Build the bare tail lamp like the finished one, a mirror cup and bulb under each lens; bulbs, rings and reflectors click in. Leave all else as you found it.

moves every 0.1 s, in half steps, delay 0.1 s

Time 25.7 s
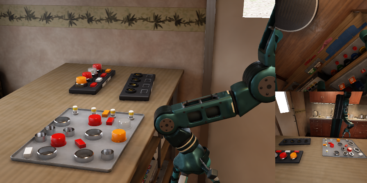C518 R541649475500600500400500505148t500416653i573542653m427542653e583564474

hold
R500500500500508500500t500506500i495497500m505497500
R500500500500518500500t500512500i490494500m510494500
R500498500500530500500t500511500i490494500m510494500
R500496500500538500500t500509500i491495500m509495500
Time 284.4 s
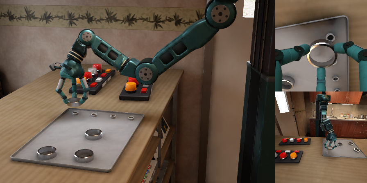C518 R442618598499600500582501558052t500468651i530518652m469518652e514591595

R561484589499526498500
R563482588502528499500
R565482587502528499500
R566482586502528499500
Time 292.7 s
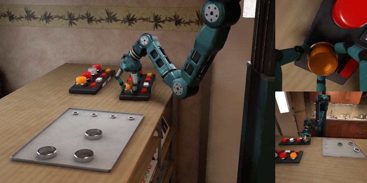C518 R494627658494599513599508485052t500469651i532518651m470517650e551610609

R502532499
R502522499
R500510500
R500502500
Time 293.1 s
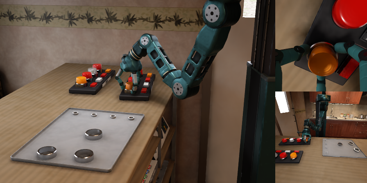C518 R494627658494599513599508485052t500469651i532518651m470517650e550610609

R502496499
R502496499
hold
hold
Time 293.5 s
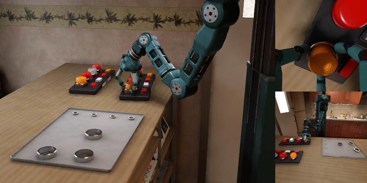C518 R494627658495599512599506485052t500469651i531518652m470517650e550610610

R502498499t500522491i471483486m528484487
R502500499t500501500i499500500m501500500
Rt500499500i501500500m499500500
Rt500499500i501500500
R500500500t500499499i501500500m499500500
R500496500t500499500i501501500m499501500
R500488500t500490500i507504500m492505501
R500474500t500481501i512507500m485509501
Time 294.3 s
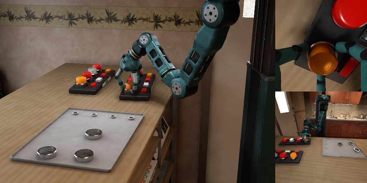C518 R494626658495599511599506485058t500465651i534520652m467519651e550610610

R500454500t500481501i513508500m485509501
R498440497i509505500m491505500
R488440479500494500500m496502500
R476452456499486498500t500499500
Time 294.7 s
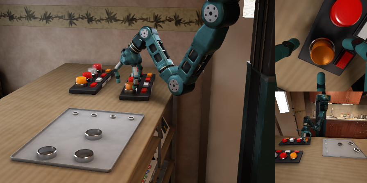C518 R494618658495599512599507485092t500446652i547527652m453527652e547607614

R465468432496480498500
R456482416496476498500
R455494407496474498500
R456500405497472499500
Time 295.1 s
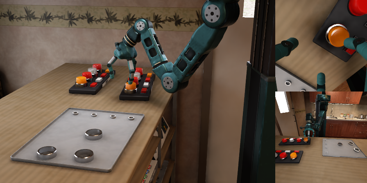C518 R487610645495599509600505498094t500445652i548528652m452528652e540605612

R460506404497472499500
R462508403496470498500
R465508401496470498500
R467506400496472498500
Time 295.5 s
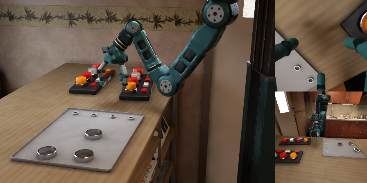C518 R478611624494600507598504519094t500445652i548528652m452528652e535605604

R470508400496472498500
R472506401496472498500
R474506400496472498500
R476506398499472498500
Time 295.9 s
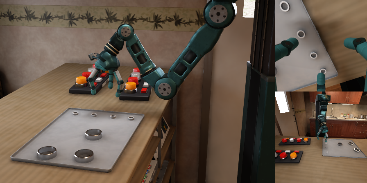C518 R472612603495600504592503539094t500445652i548528652m452528652e532605595

R480508398499472498500
R482506397498472497500
R485506397496472498500
R487506398496472498500
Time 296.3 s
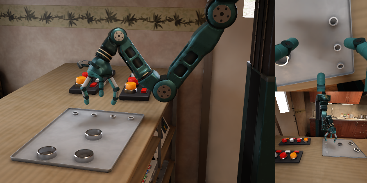C518 R467614581497600502582501557094t500445652i548528652m452528652e529604586

R492510397498474497500
R493514399498474497500
R495520412499478498500
R498526432499482498500
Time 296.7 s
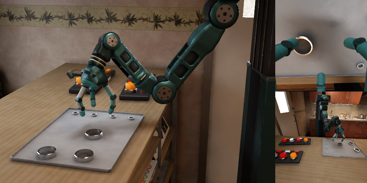C518 R465616559499600501569500572094t500445652i548528652m452528652e526603577

R500528457
R501524480498496501500
R501514494498498501500
hold
